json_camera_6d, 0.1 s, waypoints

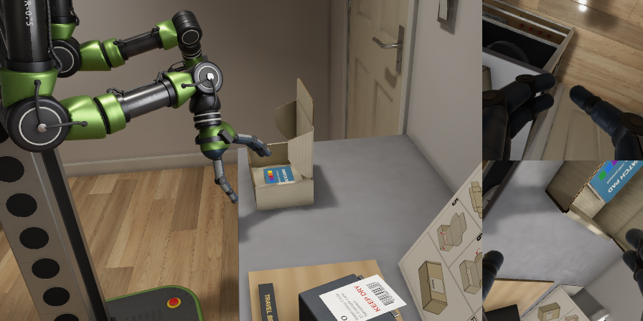R 17 30 1040, 62 67 42, 51 -74 44, 120, tips 0 -69 145, 12 68 147, -12 68 146. L -111 -187 1408, 25 91 34, -21 -29 93, 14, tips 0 16 146, 12 -15 147, -12 -16 147. Base. Camera 1423, -9 -88 -47
{"right": {"position": [0.017, 0.030, 1.040], "rotation": [-0.601, 0.057, 0.797, 0.508, -0.742, 0.437], "gripper": 0.120, "thumb": [0.000, -0.069, 0.145], "index": [0.012, 0.068, 0.147], "middle": [-0.012, 0.068, 0.146]}, "left": {"position": [-0.111, -0.187, 1.408], "rotation": [-0.945, 0.304, -0.118, -0.209, -0.287, 0.935], "gripper": 0.014, "thumb": [0.000, 0.016, 0.146], "index": [0.012, -0.015, 0.147], "middle": [-0.012, -0.016, 0.147]}, "base": [0.000, 0.000, 0.000]}

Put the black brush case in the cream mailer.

{"right": {"position": [0.017, 0.042, 1.018], "rotation": [-0.373, -0.067, 0.925, 0.616, -0.764, 0.193], "gripper": 0.120, "thumb": [0.000, -0.069, 0.145], "index": [0.012, 0.068, 0.147], "middle": [-0.012, 0.068, 0.146]}, "left": {"position": [-0.111, -0.187, 1.408], "rotation": [-0.948, 0.302, -0.104, -0.197, -0.295, 0.935], "gripper": 0.014, "thumb": [0.000, 0.015, 0.145], "index": [0.012, -0.016, 0.147], "middle": [-0.012, -0.015, 0.147]}, "base": [0.000, 0.000, 0.001]}
